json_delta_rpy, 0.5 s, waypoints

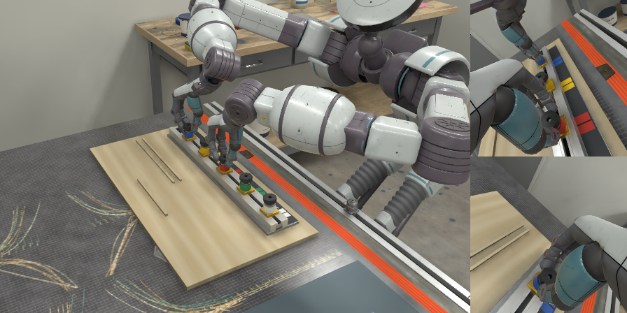R 692 -204 90, 1 -2 -100, 28 -96 2, 24, tips 21 35 153, 34 79 154, 8 80 154. L 694 15 89, 1 -3 -100, -7 100 -3, 22, tips 20 -35 153, 34 -79 154, 9 -76 154. Base. Camera 1296 1041 806, -45 -73 -52, -85 52 1

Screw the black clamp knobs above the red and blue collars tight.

{"right": {"position": {"x": 1.2, "y": -0.8, "z": 0.6}, "rotation": {"roll": -1.1, "pitch": 0.1, "yaw": -27.3}, "grip": 0.09, "thumb": {"thumb_x": 0.8, "thumb_y": -0.2, "thumb_z": 0.1}, "index": {"index_x": 0.0, "index_y": 0.8, "index_z": 0.1}, "middle": {"middle_x": -0.9, "middle_y": 0.0, "middle_z": 0.0}}, "left": {"position": {"x": -1.0, "y": -1.7, "z": 0.0}, "rotation": {"roll": -0.4, "pitch": 0.5, "yaw": -24.7}, "grip": 0.08, "thumb": {"thumb_x": -0.1, "thumb_y": 1.0, "thumb_z": 0.0}, "index": {"index_x": 0.7, "index_y": -0.1, "index_z": 0.1}, "middle": {"middle_x": 0.0, "middle_y": -0.1, "middle_z": -0.9}}}
